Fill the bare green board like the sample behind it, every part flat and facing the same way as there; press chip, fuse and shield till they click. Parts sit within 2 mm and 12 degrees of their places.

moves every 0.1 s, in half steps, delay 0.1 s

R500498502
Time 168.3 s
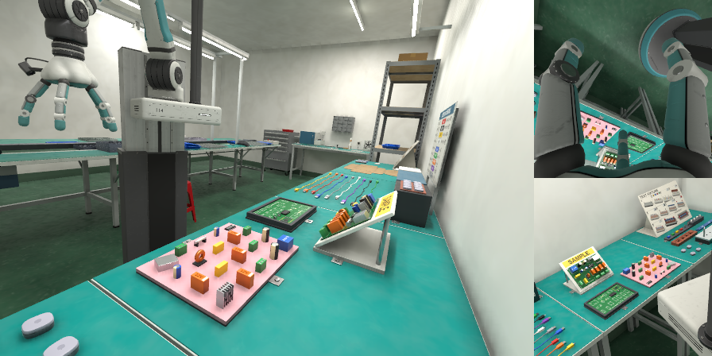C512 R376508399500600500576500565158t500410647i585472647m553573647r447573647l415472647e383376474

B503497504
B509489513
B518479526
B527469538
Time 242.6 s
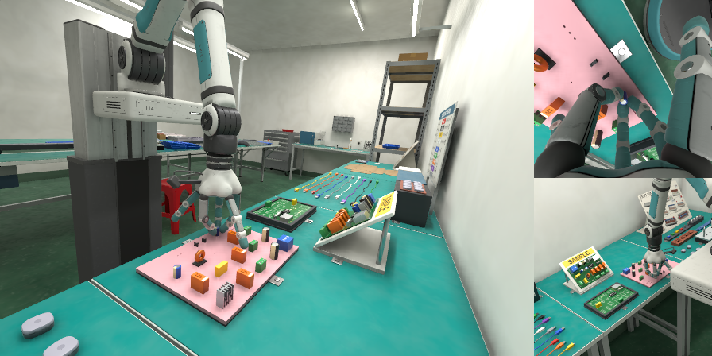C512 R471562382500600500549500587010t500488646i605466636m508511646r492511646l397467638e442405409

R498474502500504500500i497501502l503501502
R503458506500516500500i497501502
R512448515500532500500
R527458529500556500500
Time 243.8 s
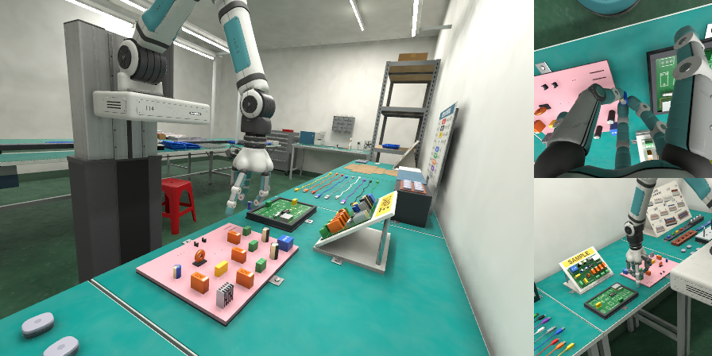C512 R490550403500600499598500482010t500488646i598469640m508511646r492511646l402468641e447398426

R546498552502586498500
R544500551500586500500i499500500m497497498r501497499
R546498552500586500500
R546498552502586498500
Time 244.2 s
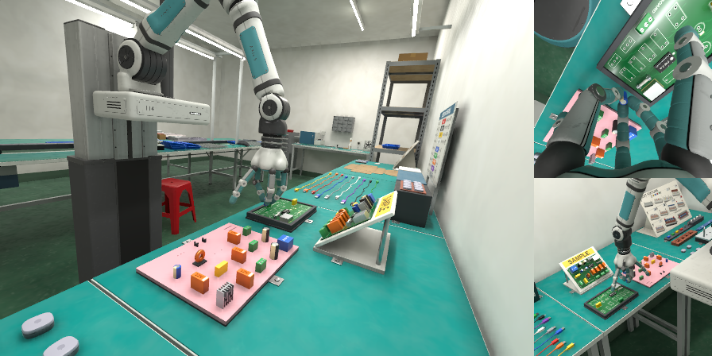C512 R501550414499600499567500426010t500488646i598469640m508511646r492511646l402468641e453400433

R546500552500584498500
R546504552500584498500
R547514550500588498500
R543528547502588498500
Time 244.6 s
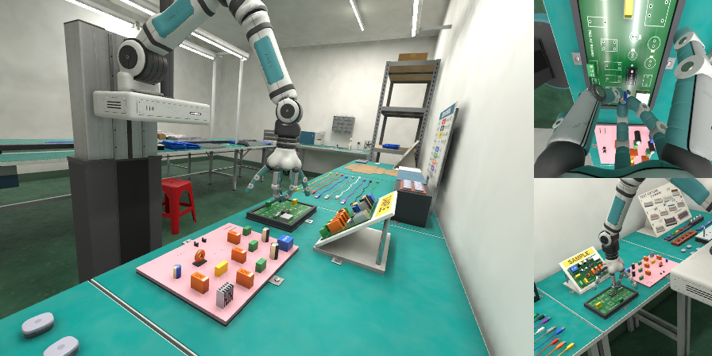C512 R512551426500600499508499400010t500488646i597469640m507511646r492510646l402468641e457403440

R532530538502572498500
R519524524500552500500
R509512511500530500500t500503499m498497498r503498498
hold
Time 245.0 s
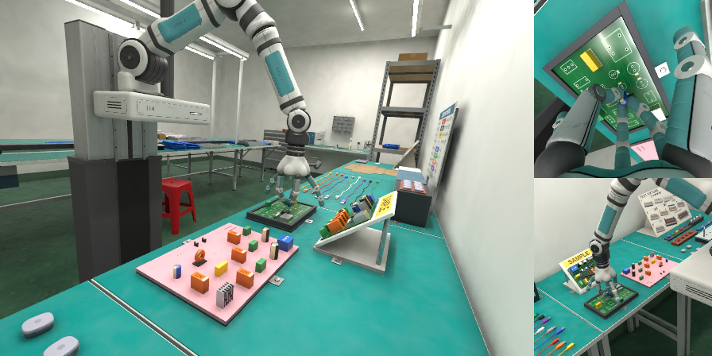C512 R520557434499600500455500411010t500488646i597469640m507511646r492510646l402468641e463410445

hold
hold
hold
R498502500502496498500
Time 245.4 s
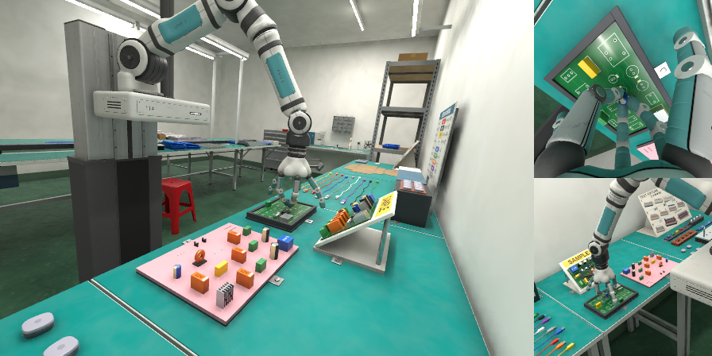C512 R521558435500600500451500413010t500487647i597469640m508511646r492510646l402468641e464411445

R498504500504494496500
R496504498
R496504498
R498504500
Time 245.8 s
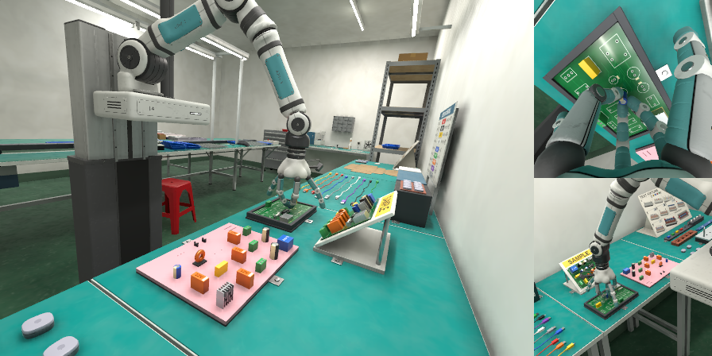C512 R521559435501600502453502412010t500487647i597469640m508511646r492510646l402468641e464411444

R498504500
R498504500
R498504500
hold
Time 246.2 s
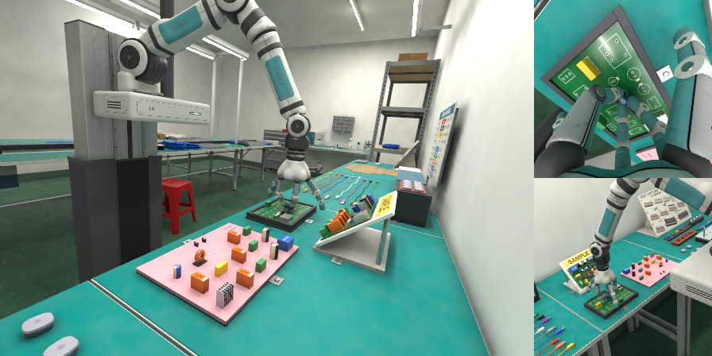C512 R521560435501600502453502412010t500487647i597469640m508511646r492510646l402468641e464412444

hold
Rm499498499r502499499
Rt500501500m500499500r501500500
Rt500499500m500501500r499500500
Rm500501500r499501500
Rt500499500m501501500
Rt500499500m501501500r499501500
Rt500497500m502502500r499502500
Rr499502500
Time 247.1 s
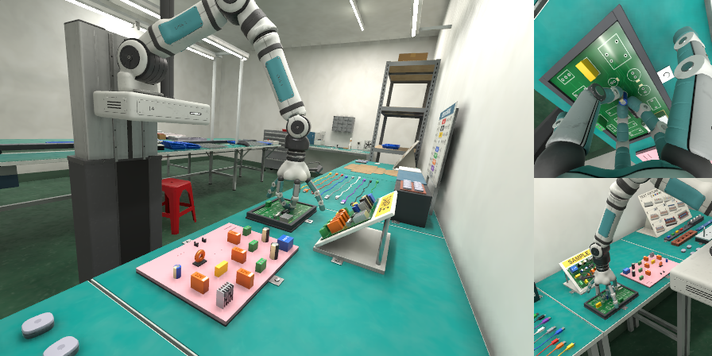C512 R521561435501600502453502412013t500486647i597469640m509512646r491511646l402468641e465413444

Rt500497500i507498496m501501500l493498495
Ri509497494l489497492
Ri510497493r500501501l488496491
Ri509497493l491497493
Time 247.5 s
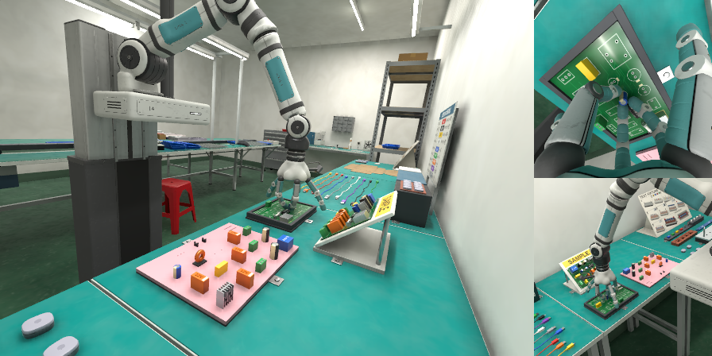C512 R521561435501600502453502412017t500483647i602467638m510513646r490513646l398467638e465413444

Rm501501501l494498495
Ri505498496
Ri503499497l498499498
R496496500t500499500m501501500r499501500
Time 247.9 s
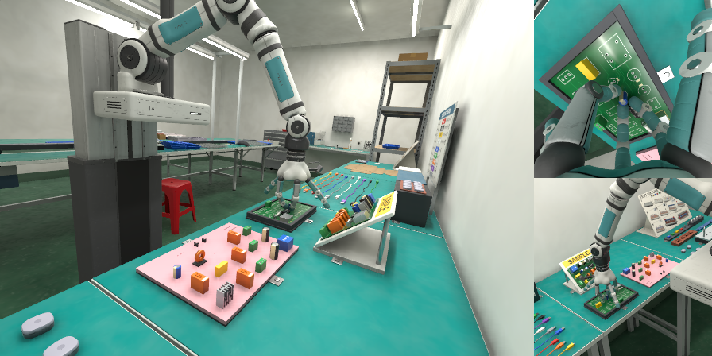C512 R521561435501600502453502412019t500482647i611464630m510514647r490514647l388464630e465413444

R496486500498500502500t500498500m501502500r498502500
R496472498496500502500
R493456487
R487446472
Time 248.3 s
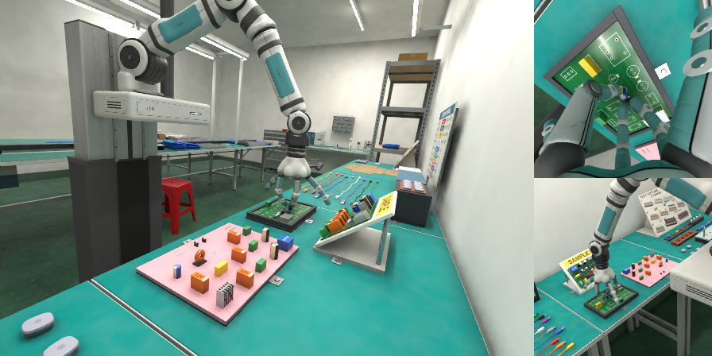C512 R520557435500600500453500412022t500481647i612464629m511516647r489515647l388463629e464411445

R476456449
R464474427
R456490410
R453496402
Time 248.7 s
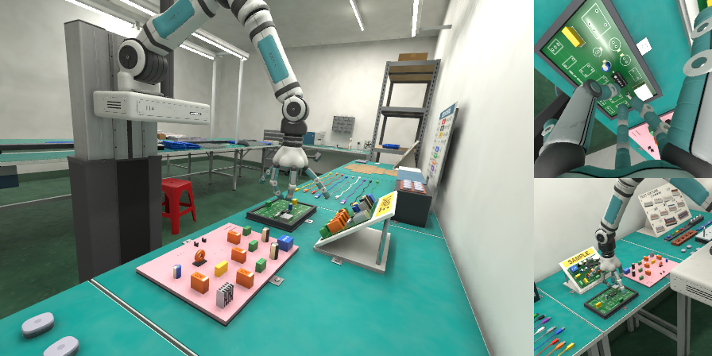C512 R515549422500600500453500412023t500480647i612464629m511516647r488516647l388463629e457404439

R453498400
R453498402
R453498402498502500500
R453498400
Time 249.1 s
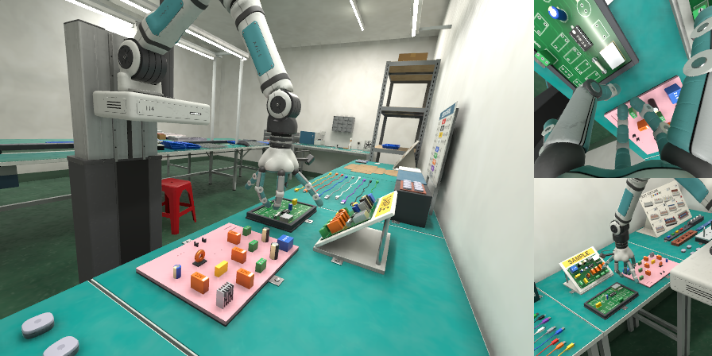C512 R504549400500600501453501412023t500480647i612464629m511516647r488516647l388463629e452403427

R453498400
R451500400
R453498402500502502500
R453498402
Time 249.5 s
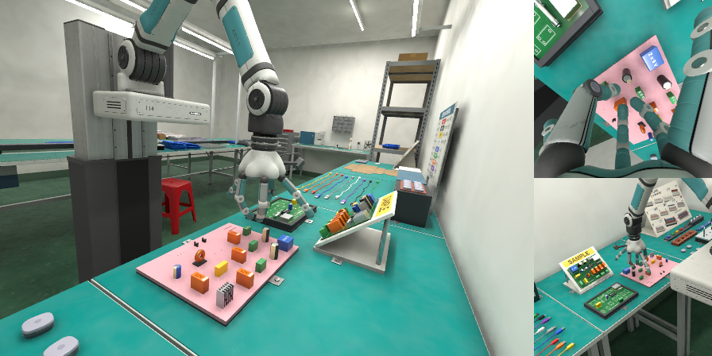C512 R494549377500600500452501412023t500480647i612464629m511516647r488516647l388463629e446404416

R453498400
R453500402
R453500402
R453506404
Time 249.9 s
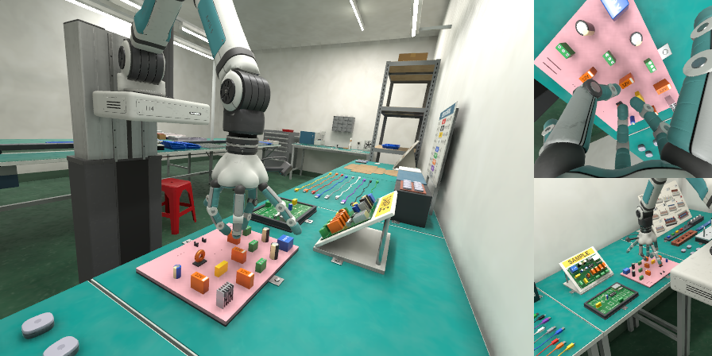C512 R484549355500600501452501412023t500480647i612464629m511516647r488516647l388463629e440408405

R458520409498502500500
R463532419
R472530442
R482520468
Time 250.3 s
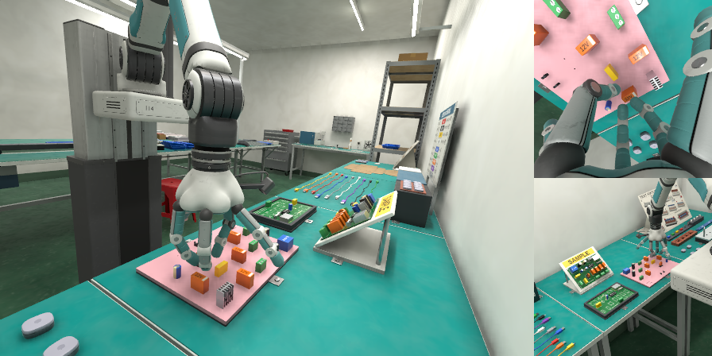C512 R475554336500600501451501413023t500480647i612464629m511516647r488516647l388463629e435416394

R491508487
hold
hold
hold
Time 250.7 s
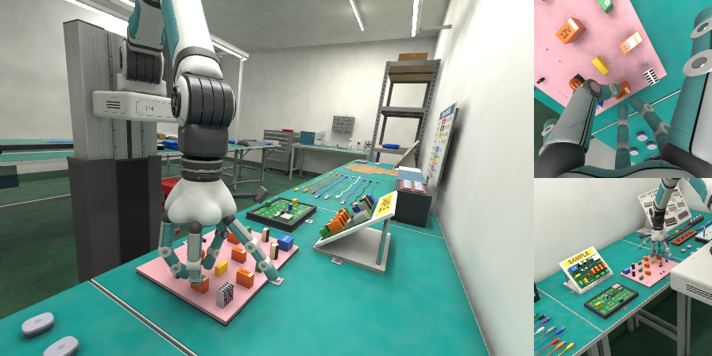C512 R474556333500600500451500413023t500480647i612464629m511516647r488516647l388463629e434420391

hold
hold
R500498502
hold
R500498502
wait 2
R498510502
R498520502
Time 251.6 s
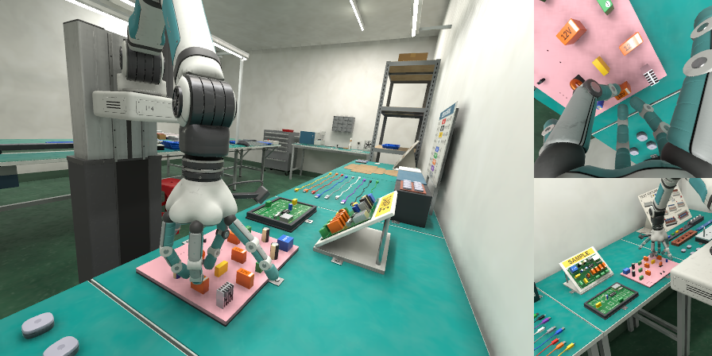C512 R474557333500600500451500413023t500480647i612464629m511516647r488516647l388463629e435420391

R498520502
R498514502
R498508502
hold
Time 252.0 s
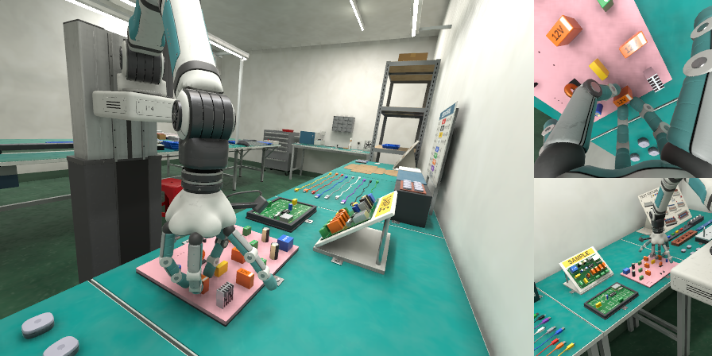C512 R474561333500600500451500413023t500480647i612464629m511516647r488516647l388463629e435423390

hold
Rt500503500m499498500r502498500
Rt500506500m497495500r504495500
hold
Rm498497499r502497499
Rt500504498i499500501m497496498r503496498l502501502
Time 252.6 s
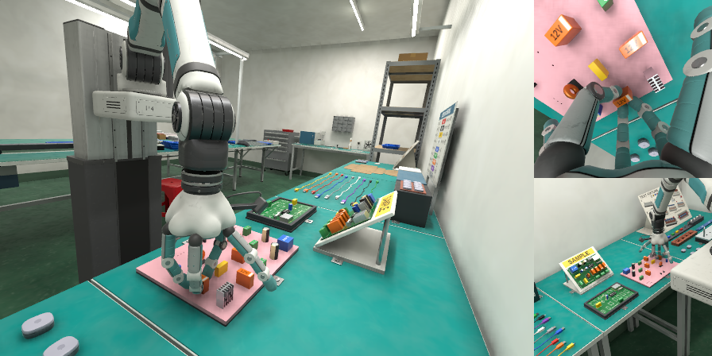C512 R474561333500600500451500413015t500485647i612464629m510513647r491513647l388463629e435423390

Rt500505497i497501503m497496497r503496497l506502505
Rt500506497i495501504
Ri494502505m498497498l506502505
Ri494502505l506502505
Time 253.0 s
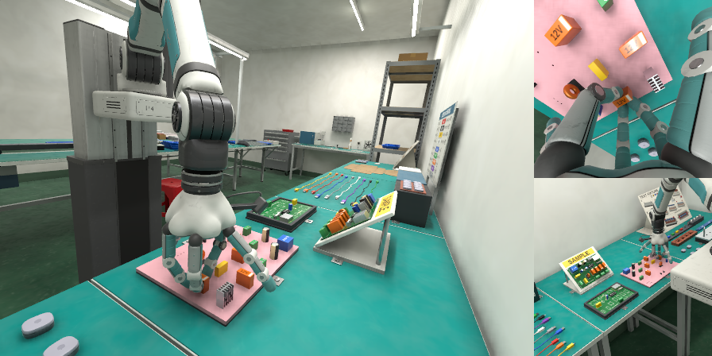C512 R474561333500600500451500413012t500486647i610464631m508512646r492512646l392465633e435423390

Ri495502504m499497499l506502504
Ri495502504l506502504
R500496502i495502504r501496499l505502504
R500488502
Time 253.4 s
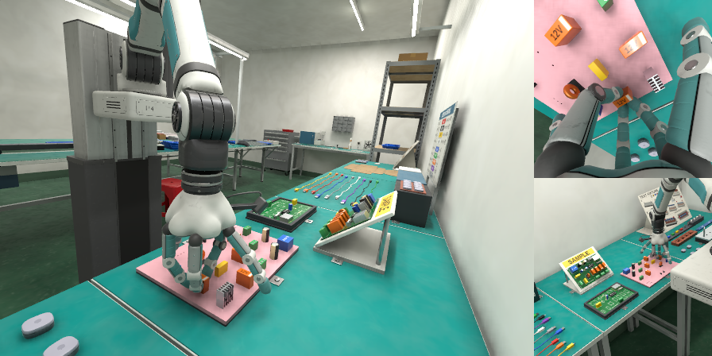C512 R474561333500600500451500413012t500486647i604466636m508512647r492512646l399467638e435423390

R500476504i495502503m499496498l503501502
R503462512r501496498l501500501
R507452527
R516462552i499500501l501500500
